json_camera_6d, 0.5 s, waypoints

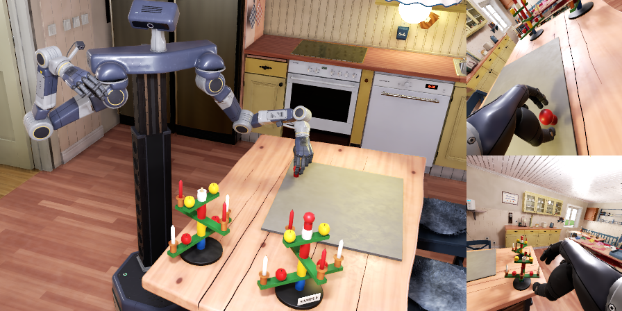R -440 -199 1615, 64 71 31, 42 2 -91, 46, tips 15 16 125, 23 77 126, 6 78 126, -10 40 66, -21 39 59. L 277 56 2104, -10 88 46, -9 -47 88, 47, tips 15 -16 124, 24 -78 125, 6 -78 125, -10 -40 66, -22 -39 59. Base. Camera 1063, 4 -89 -46
{"right": {"position": [-0.440, -0.199, 1.615], "rotation": [0.648, -0.707, 0.285, 0.419, 0.018, -0.908], "gripper": 0.046, "thumb": [0.015, 0.016, 0.125], "index": [0.023, 0.077, 0.126], "middle": [0.006, 0.078, 0.126], "ring": [-0.010, 0.040, 0.066], "little": [-0.021, 0.039, 0.059]}, "left": {"position": [0.277, 0.056, 2.104], "rotation": [-0.991, -0.043, -0.125, -0.091, -0.466, 0.880], "gripper": 0.047, "thumb": [0.015, -0.016, 0.124], "index": [0.024, -0.078, 0.125], "middle": [0.006, -0.078, 0.125], "ring": [-0.010, -0.040, 0.066], "little": [-0.022, -0.039, 0.059]}, "base": [0.000, 0.000, 0.000]}

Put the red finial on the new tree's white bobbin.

{"right": {"position": [-0.440, -0.199, 1.615], "rotation": [0.647, -0.707, 0.285, 0.419, 0.018, -0.908], "gripper": 0.046, "thumb": [0.015, 0.016, 0.125], "index": [0.023, 0.077, 0.126], "middle": [0.006, 0.077, 0.126], "ring": [-0.010, 0.041, 0.065], "little": [-0.021, 0.040, 0.059]}, "left": {"position": [0.277, 0.056, 2.104], "rotation": [-0.991, -0.041, -0.125, -0.092, -0.466, 0.880], "gripper": 0.014, "thumb": [0.016, -0.032, 0.122], "index": [0.023, -0.066, 0.125], "middle": [0.007, -0.066, 0.124], "ring": [-0.010, -0.040, 0.064], "little": [-0.021, -0.039, 0.058]}, "base": [0.000, 0.000, 0.000]}
